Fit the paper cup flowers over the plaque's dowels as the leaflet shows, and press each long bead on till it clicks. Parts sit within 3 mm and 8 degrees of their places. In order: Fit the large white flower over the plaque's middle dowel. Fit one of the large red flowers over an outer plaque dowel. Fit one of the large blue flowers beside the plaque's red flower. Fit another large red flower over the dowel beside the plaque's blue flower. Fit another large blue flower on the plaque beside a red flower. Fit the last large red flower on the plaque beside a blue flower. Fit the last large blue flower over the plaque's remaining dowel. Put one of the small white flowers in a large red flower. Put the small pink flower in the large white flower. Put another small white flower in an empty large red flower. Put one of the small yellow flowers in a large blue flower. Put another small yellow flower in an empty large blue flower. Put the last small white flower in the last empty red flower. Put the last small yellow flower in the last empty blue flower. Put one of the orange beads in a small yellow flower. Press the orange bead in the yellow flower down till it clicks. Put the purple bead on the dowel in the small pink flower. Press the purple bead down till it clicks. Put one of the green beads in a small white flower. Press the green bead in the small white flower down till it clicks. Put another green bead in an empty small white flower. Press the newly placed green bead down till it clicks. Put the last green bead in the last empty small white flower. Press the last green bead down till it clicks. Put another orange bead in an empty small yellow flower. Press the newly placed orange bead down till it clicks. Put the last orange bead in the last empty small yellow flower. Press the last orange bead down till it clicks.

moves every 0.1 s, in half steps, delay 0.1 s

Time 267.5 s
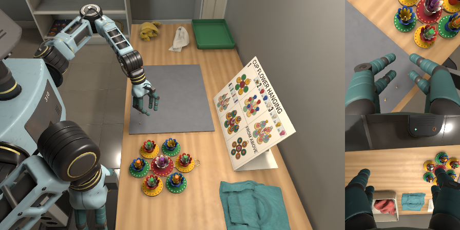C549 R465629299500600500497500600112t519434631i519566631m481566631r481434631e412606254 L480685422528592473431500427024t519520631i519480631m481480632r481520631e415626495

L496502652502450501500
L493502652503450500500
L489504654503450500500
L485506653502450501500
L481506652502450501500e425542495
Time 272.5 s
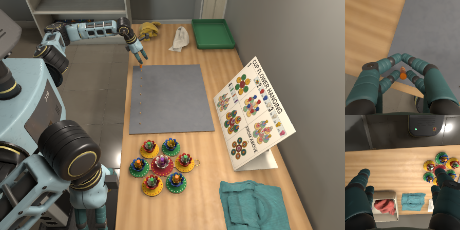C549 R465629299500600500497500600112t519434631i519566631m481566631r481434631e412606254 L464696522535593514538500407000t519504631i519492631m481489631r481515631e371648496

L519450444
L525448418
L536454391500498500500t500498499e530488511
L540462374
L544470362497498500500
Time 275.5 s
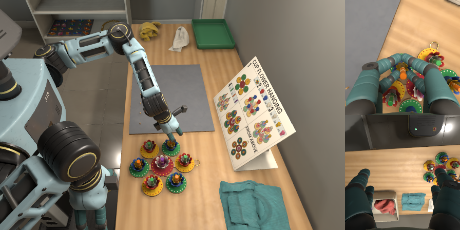C549 R465629299500600500497500600112t519434631i519566631m481566631r481434631e412606254 L508692393533593515544498410000t519505631i519492631m481489631r481515631e455622451

hold
hold
L498498503
L498498506
hold
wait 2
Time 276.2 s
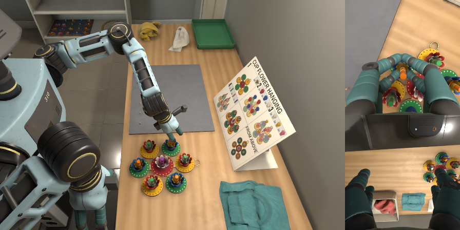C549 R465629299500600500497500600112t519434631i519566631m481566631r481434631e412606254 L508692393533593515544498410000t519505631i519492631m481489631r481515631e455622451

hold
L499508502
L499516502t500499499
L499522502
L499524502
L499522502t500498499
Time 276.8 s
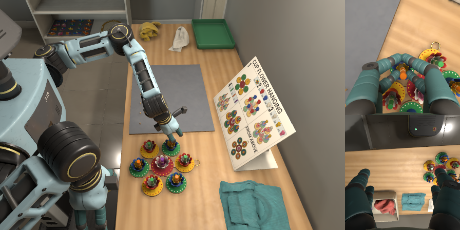C549 R465629299500600500497500600112t519434631i519566631m481566631r481434631e412606254 L509695394533593515544498410000t519505631i519492631m481489631r481515631e456623451

L499520502i500503498
L498520503500500500500
L498522503
L496524502
L497520500
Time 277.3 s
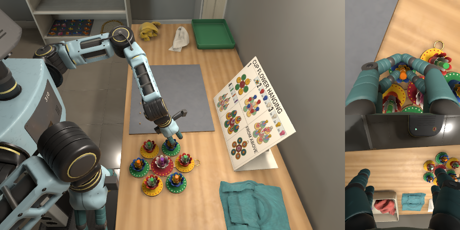C549 R465629299500600500497500600112t519434631i519566631m481566631r481434631e412606254 L509699394533593515544498410000t519505630i519492630m481489631r481515631e456625450

L497514500
L499506502
hold
hold
hold
Lt500502500i500499500m500502499r500497499
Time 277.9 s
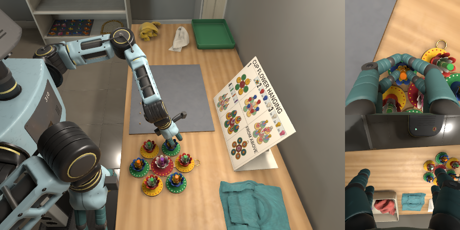C549 R465629299500600500497500600112t519434631i519566631m481566631r481434631e412606254 L509702394533593515544499410000t519505630i519492630m481489631r481515631e456626450

Lt500510501i500493501m500496500r500502500
Lt500515501i500489501m500492500r500505500
Li500489501m500492500r500505500
Li500494501
Li500497500
hold
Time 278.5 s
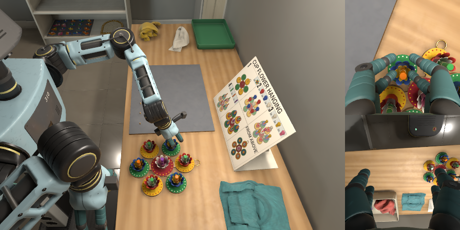C549 R465629299500600500497500600112t519434631i519566631m481566631r481434631e412606254 L509702394533593515544499410024t519520631i519480631m481480632r481520631e456626450

L499496502
L499478502
L498462499
L504460488503500500500
L510472477504500498500
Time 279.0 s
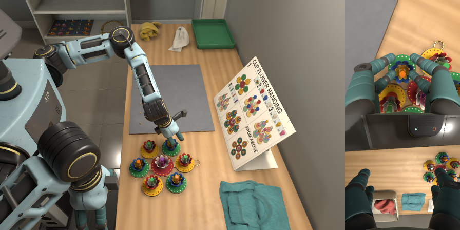C549 R465629299500600500497500600112t519434631i519566631m481566631r481434631e412606254 L509697393533593515544499410024t519520631i519480631m481479632r481520631e456624450

L511488476
L508502481
L502512491
L500518497
L499522502
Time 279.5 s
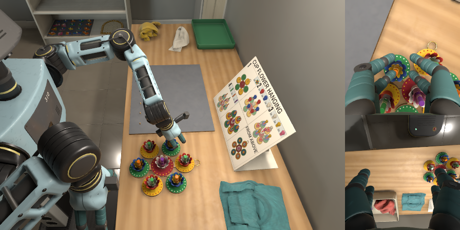C549 R465629299500600500497500600112t519434631i519566631m481566631r481434631e412606254 L511697390534593516544500410024t519520631i519480631m481480631r481520631e457625445

L497526500
L499528502
Lm500499501
hold
Lm500498503
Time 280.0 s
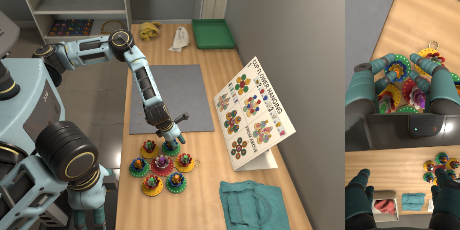C549 R464629299500600500497500600112t519434631i519566631m481566631r481434631e412605254 L510698390533593517544501410024t519520631i519480631m481481629r481520631e457626445

hold
Lm500497504
hold
Lm500497505
L500518500m500496505
L500502500m500496505
L500484500t500506500i500494500m500489505r500506500
L491460495499500494500t500517500i500483500m500474503r500518500
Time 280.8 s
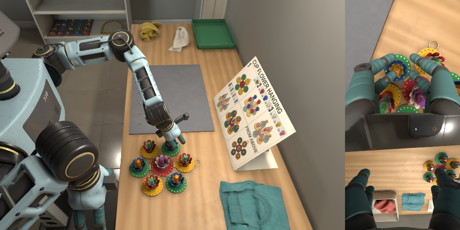C549 R464629299500600500497500600112t519434631i519566631m481566631r481434631e412606254 L510698390533593517544501410024t519520631i519480631m481481631r481520631e457626445

L477436490501502493500t500527500i500473500m500461498r500527500
L446422475503506490500m500475497
L420422463505510486500t500512499m500491497e488442493
L402428450508514483500m500502498
L393434445509516482500
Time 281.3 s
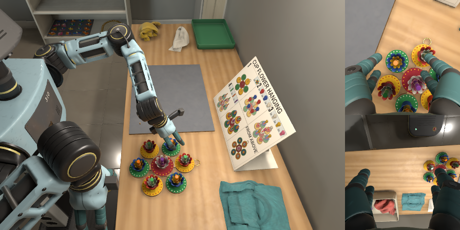C549 R465629299500600500497500600112t519434631i519566631m481566631r481434631e412606254 L503685385539590517541500409078t519548631i519453631m481449631r481546632e455616445

L389440441508518481500m500502500
L386444442508516481500
L383446442508518481500
L383448442508516481500
L389452444506516482500
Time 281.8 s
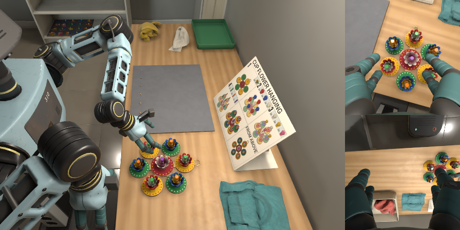C549 R465629299500600500497500600112t519434631i519566631m481566631r481434631e412606254 L481673373553583516530499405080t519548631i519452631m481452631r481548631e453606437

L397458450506514482500
L413464458504512485500
L429472468504510488500
L453482479
hold
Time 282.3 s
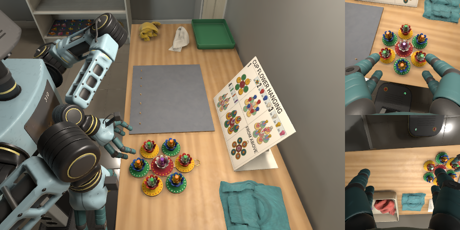C549 R465629299500600500497500600112t519434631i519566631m481566631r481434631e412605254 L465666364563576514522500402080t519548631i519452631m481452631r481548631e450601427

hold
hold
hold
hold
hold
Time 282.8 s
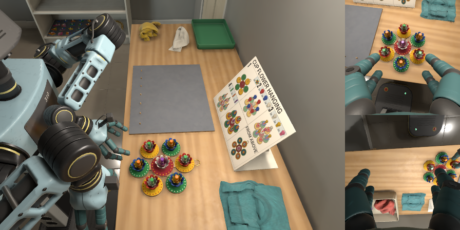C549 R465629299500600500497500600112t519434631i519566631m481566631r481434631e412605254 L462665363564575514520500402080t519548631i519452631m481452631r481548631e450600424

hold
hold
hold
hold
hold
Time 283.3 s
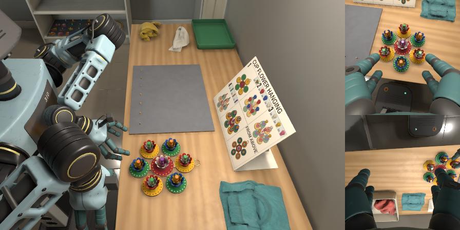C549 R465629299500600500497500600112t519434631i519566631m481566631r481434631e412605254 L462665363564576514520500402080t519548631i519452631m481452631r481548631e450600424

done
